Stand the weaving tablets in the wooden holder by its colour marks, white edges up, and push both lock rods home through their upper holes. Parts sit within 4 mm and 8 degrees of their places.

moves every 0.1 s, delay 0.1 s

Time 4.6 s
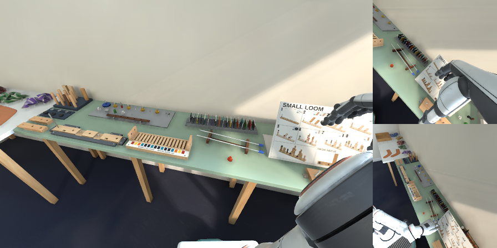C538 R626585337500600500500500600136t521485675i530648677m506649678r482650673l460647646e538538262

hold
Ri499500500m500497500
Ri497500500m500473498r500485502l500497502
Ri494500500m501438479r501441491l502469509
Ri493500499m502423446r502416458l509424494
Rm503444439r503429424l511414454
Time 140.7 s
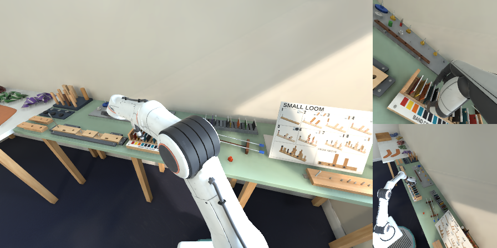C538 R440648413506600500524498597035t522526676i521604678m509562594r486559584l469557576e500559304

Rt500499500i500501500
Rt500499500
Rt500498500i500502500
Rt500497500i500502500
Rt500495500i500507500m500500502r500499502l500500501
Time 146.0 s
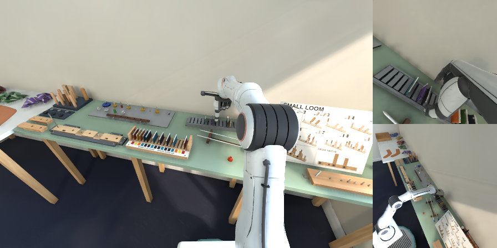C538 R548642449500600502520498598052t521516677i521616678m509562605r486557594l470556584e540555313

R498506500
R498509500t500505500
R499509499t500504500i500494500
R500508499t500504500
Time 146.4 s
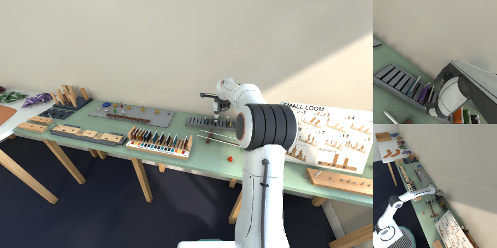C538 R547645449500600502520498598043t521522677i521611678m509562605r486557594l470556584e540556314

R500507499t500504500i500494500
R500504499t500504500i500493500
R500499499t500504500i500494500
R500487499t499500500i500498500
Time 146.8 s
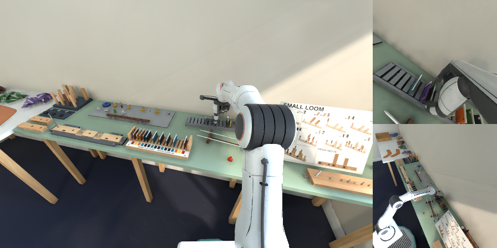C538 R547647450500600502520498598036t521525677i521604679m509562605r486557594l470556584e540556314

R501475499t500504500i500496499m500500499r500500499l500500499
R500463499t500506499i500494498m500500496r500500496l500500496
R499460498t501507499i501493499m500500495
R492465495t501507499m500500495r500500496l501501496
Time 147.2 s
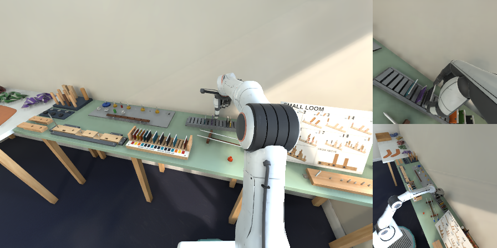C538 R547634449500600502520498598035t521526677i521603678m509562601r486557590l470556581e540554312

R483475492499500501500m500500495r500500496l501501497
R470486487500501501500m500500496r500500496l501501497
R460495483m500500496r500501496l500501497
R452498480500501501500
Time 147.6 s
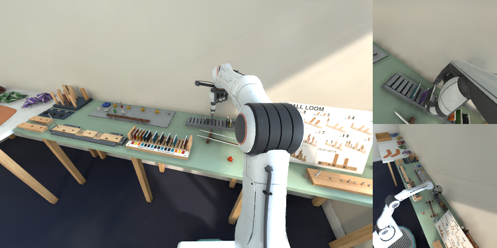C538 R535627444499600503521498598035t521526677i522603678m509562596r486557586l470557577e536551306

R451499479
R452499479m500501499r499501499
R451499479500500501500
R451499479500500502500
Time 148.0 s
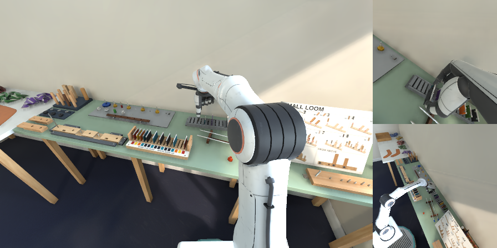C538 R513627436498600503522497597036t521526677i522603678m509563594r486558584l470558576e530547299

R452499479
R452499479499501501500
R452498479499501502500
R451498479
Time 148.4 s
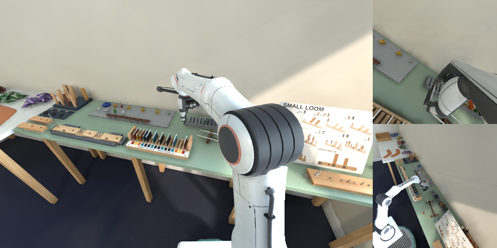C538 R492627427496600503523498597036t521526677i522603678m509563594r486559584l469558576e526546295

R452499480500500502500
R452499480
R453498479500501501500
R452498479
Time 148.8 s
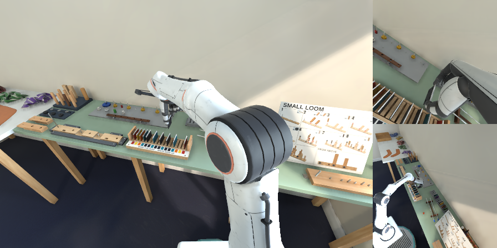C538 R470626418495600504524498597036t521526677i522603678m509563594r486559584l469558576e520546293

R454499480499500502500
R460504482499500502500
R469509486
R482520492500500501500
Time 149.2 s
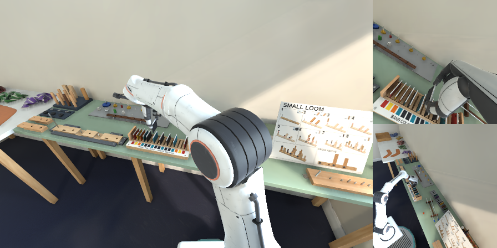C538 R452628411494600503525498597036t522526677i522603678m509563594r486559584l469558576e514548293

R493527496
R499529498
R501522499
R501512499
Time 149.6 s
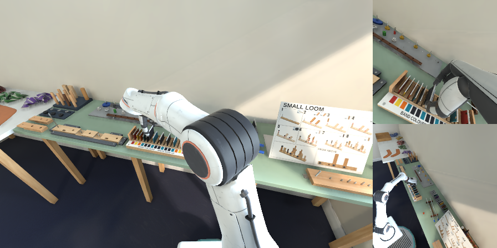C538 R450640410493600503525498597036t522526677i522603678m509563594r486559584l469558576e512549295

hold
R501499499
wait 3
R502499499
hold
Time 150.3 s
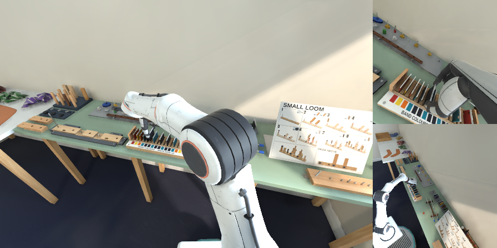C538 R450641410493600503525498597036t522526677i522603678m509563594r486559584l469558576e512549295

hold
hold
R501501500
R501504501
R501508500
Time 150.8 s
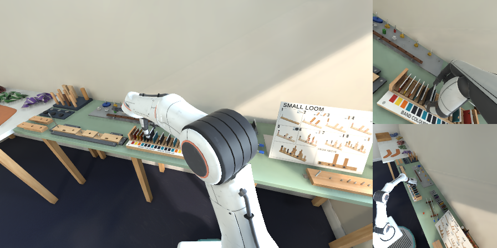C538 R450642411493600503525499597036t522526677i522603678m509563594r486559584l469558576e511550296

R501510499
R501510499
R500508499
R501504499
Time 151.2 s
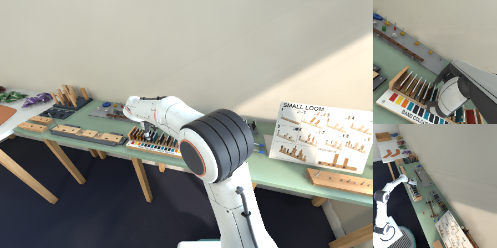C538 R450647411493600503525499597036t522526677i522603678m509563594r486559584l469558576e511550297

hold
hold
hold
Rt501504499i500495499
Rt500501500i500498500
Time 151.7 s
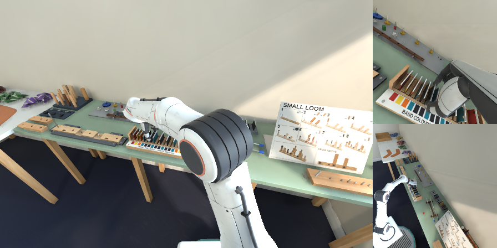C538 R450647411493600503525499597036t522526677i522603678m509563594r486559584l469558576e511550297

Rt500499500i500501500
Rt500499500
Rt500499500i500502500
Rt500498500i500503500
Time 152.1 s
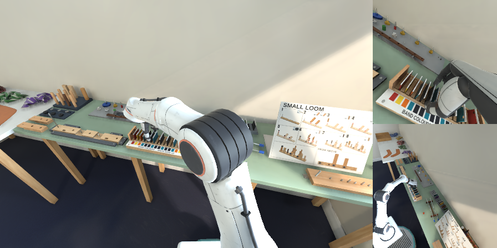C538 R450647411493600503525499597038t522524677i521605678m509563594r486559584l469558576e511550297

Rt500495500i500507500m500500502r500500501l500500501
Rt500491500i500511500m500499506r500500503l500499502
Rt500494500m500499508r500501505
Rm499499508r500501505l500500502
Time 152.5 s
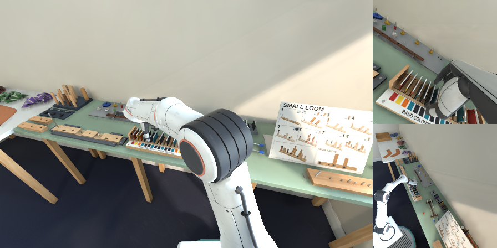C538 R450647411493600503525499597050t521517677i521615678m509562599r486558587l469557578e511550297

Rr500500503l500500502
Rm500500503r500500503l501500502
Rr500499502l501500502
Rm500500501r500499502l501500502
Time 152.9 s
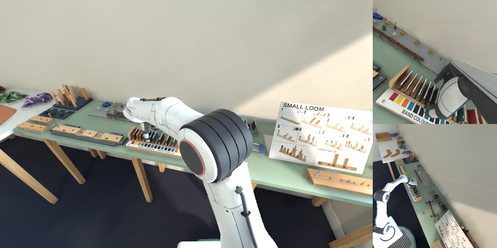C538 R450647411493600503525499597051t521516677i521616678m509562605r486559591l469557581e511550297

R501498499r500499502l500500502
R501497499r500499502l500500502
R500495499
R500487499l501499502
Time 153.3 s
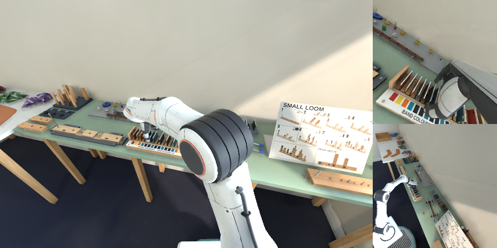C538 R450647411493600503525499597051t521516677i521616678m509562605r486557594l469557583e511550296

R501478500
R505472501
R510473502
R521482505500500499500
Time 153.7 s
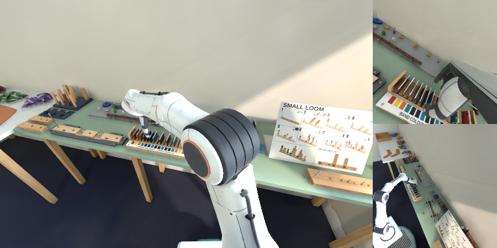C538 R452637411493600503525498597051t522516677i521616678m509562605r486557594l470556584e513548294

R533490509500499499500
R543497512
R548498513
R550499514500500499500
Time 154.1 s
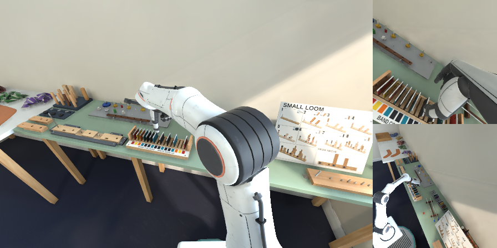C538 R469634417494600503524498597051t522516677i521616678m509562605r486557594l470556584e520546293

R550499514
R551499515500499499500
R552499514500499499500
R551498514
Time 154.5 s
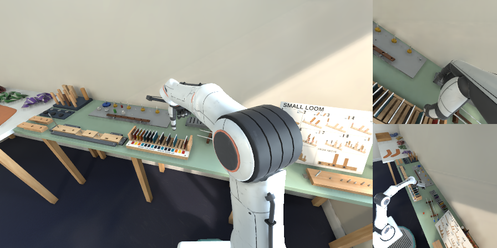C538 R491634423495600502523499597051t522516677i521616678m509562605r486557594l470556584e526545293

R550498514501500499500
R550499514501500498500
R550499514500500498500
R551499514
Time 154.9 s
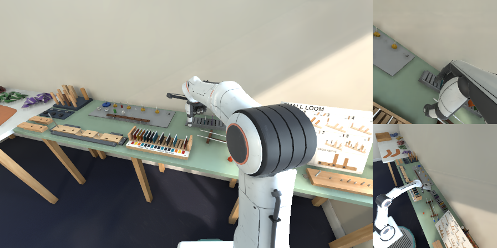C538 R513634430497600502522499597051t522516677i521616678m509562605r486557594l470556584e531545296

R550499514
R550499514501500499500
R550498515
R550499514500499499500
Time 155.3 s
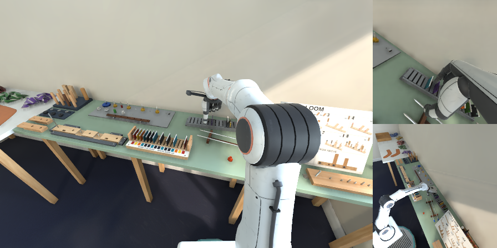C538 R534634436497600502522498598051t522516677i521616678m509562605r486557594l470556584e536547300

R550499514
R550499515500500498500
R549500514
R542504512501500499500
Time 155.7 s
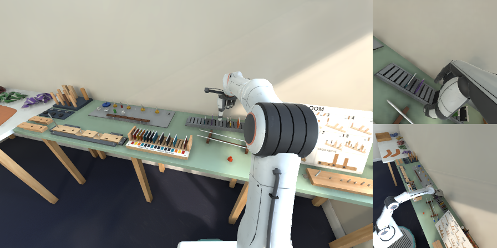C538 R556634443499600501521499598051t522516677i521616678m509562605r486557594l470556584e543551307

R533509509
R520515505501500499500
R509517502
R502511500
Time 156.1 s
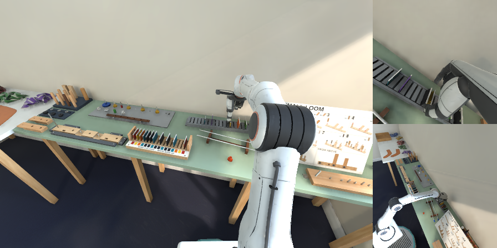C538 R566641446499600501520499598051t522516677i521616678m509562605r486557594l470556584e547555311

hold
hold
hold
hold
hold
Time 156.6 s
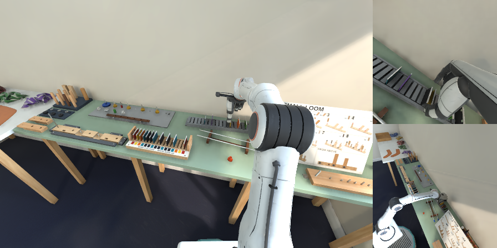C538 R566641446500600502521498598051t522516677i521616678m509562605r486557594l470556584e546555311

R499499499
hold
R499500499
hold
hold
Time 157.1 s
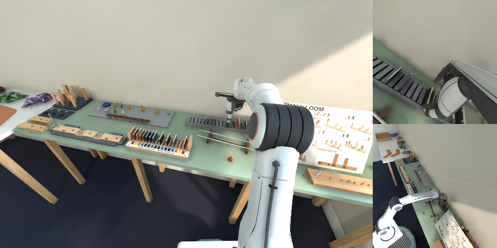C538 R566642446500600502521498598051t522516677i521616678m509562605r486557594l470556584e546555311

hold
R502502498t500505500i500495500
R503505498
R502508499t500505500
R500509500t500504500i500495500
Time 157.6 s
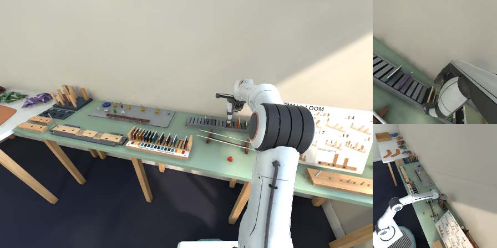C538 R567644446500600502521498598045t522521677i521612678m509562605r486557594l470556584e547555312

R500509499t500504500i500495500
R500508499t500504500i500494500
Rt500504500i500494500
R500499499t500504500i500494500
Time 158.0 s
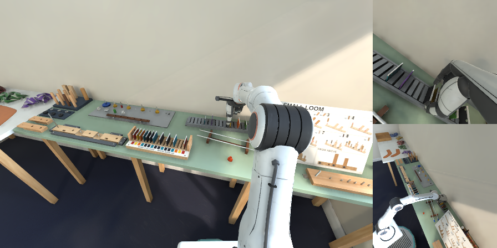C538 R567648446500600502521498598037t522525677i522606679m509562605r486557594l470556584e547555312

R500488499t500504500i500493500
R500476499t500503500i500496499r500500499
R500464499t500505499i500495498m500500496r500500496l500500497
R499460498i500495499m500500495l501500496
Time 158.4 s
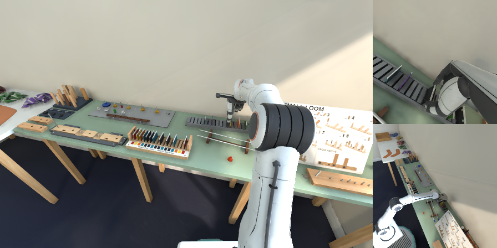C538 R567636446500600502521498598035t521526677i521603678m509562603r486557592l470556583e546554310

R493464496t500508499i500493499r500500496
R484474493499500500500m500500495r500500496l501501496
R470485489
R460494485t501506499m500500496r500501496l500501497
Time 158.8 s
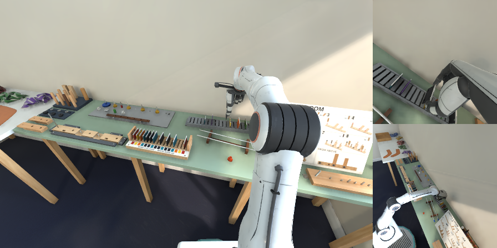C538 R559627443500600502521498598035t521527677i521603678m509562597r486557587l470557578e543551306

R453498483500501499500m500501497l500501498
R451499482
R450499481499500499500r499502498
R451499481499500499500
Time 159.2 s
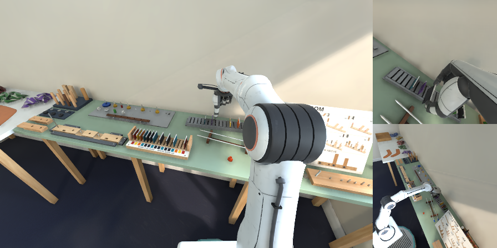C538 R539627436501600502522498598035t522526676i521603678m509563595r486558585l470558576e537546298

R451499482499501499500
R451499482
R451499482499500500500
R451498482499500500500
